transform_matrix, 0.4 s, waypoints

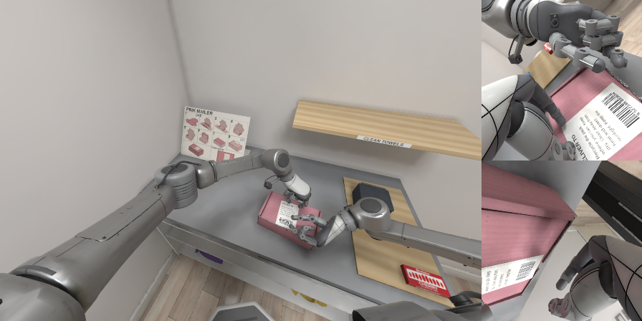R 384 -235 131, 56 82 -13, -67 35 -65, 6, tips 16 35 135, 17 66 135, 7 47 80, -11 43 71. L 482 -280 95, 9 -6 -99, 57 82 0, 14, tips 15 -30 133, 16 -75 136, 7 -47 80, -11 -44 71. Base. Head -7 42. Camera 138 -14 682, 73 -9 -68, -12 -99 0
right matrix: 0.486 -0.675 0.555 0.384 -0.448 0.353 0.821 -0.235 -0.750 -0.648 -0.131 0.131; gripper: 0.006; thumb: 0.016 0.035 0.135; index: 0.017 0.066 0.135; middle: 0.007 0.047 0.080; ring: -0.011 0.043 0.071
left matrix: -0.818 0.568 0.086 0.482 0.565 0.823 -0.059 -0.280 -0.104 0.001 -0.995 0.095; gripper: 0.014; thumb: 0.015 -0.030 0.133; index: 0.016 -0.075 0.136; middle: 0.007 -0.047 0.080; ring: -0.011 -0.044 0.071
base: 0.000 0.000 0.000
head: -0.120 0.739

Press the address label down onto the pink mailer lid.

right matrix: 0.488 -0.674 0.554 0.382 -0.447 0.353 0.822 -0.233 -0.750 -0.649 -0.129 0.132
left matrix: -0.818 0.568 0.085 0.481 0.565 0.823 -0.062 -0.280 -0.105 -0.003 -0.994 0.109; gripper: 0.020; thumb: 0.014 -0.025 0.134; index: 0.016 -0.076 0.135; middle: 0.007 -0.047 0.081
head: -0.117 0.740
